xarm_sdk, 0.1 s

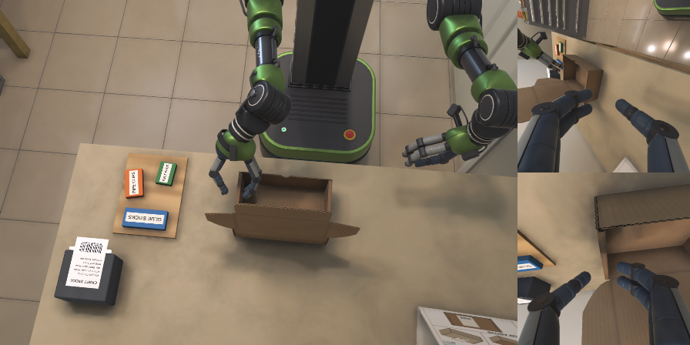R 679 -227 104, 62 2 -79, 0 100 3, 36, tips 0 -27 146, 12 26 146, -12 26 147. L 594 177 170, 16 -71 -69, -12 68 -72, 32, tips 0 25 145, 12 -24 147, -12 -23 146. Base. Camera 1063 -115 1193, -37 -5 -93, -10 99 -2
right.set_servo_cartesian([678.5, -227.0, 104.3, 177.7, 37.9, 178.4])
right.set_gripper_position(243)
right.move_thumb(0.0, -27.1, 145.7)
right.move_index(11.5, 26.0, 146.3)
right.move_middle(-11.5, 26.0, 146.6)
left.set_servo_cartesian([593.5, 177.3, 169.9, -133.6, 1.2, -168.7])
left.set_gripper_position(216)
left.move_thumb(0.0, 25.5, 145.5)
left.move_index(11.5, -23.9, 146.9)
left.move_middle(-11.5, -23.3, 146.2)
base.move(0.0, 0.0, 0.0)

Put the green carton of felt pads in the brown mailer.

right.set_servo_cartesian([676.8, -228.0, 110.8, 177.7, 37.8, 178.4])
right.set_gripper_position(242)
right.move_thumb(0.0, -27.0, 145.8)
right.move_index(11.5, 25.8, 146.1)
right.move_middle(-11.5, 26.2, 146.6)
left.set_servo_cartesian([593.7, 177.4, 169.8, -133.6, 1.2, -168.7])
left.move_thumb(0.0, 26.0, 145.9)
left.move_index(11.5, -23.8, 147.0)
left.move_middle(-11.5, -23.3, 146.1)
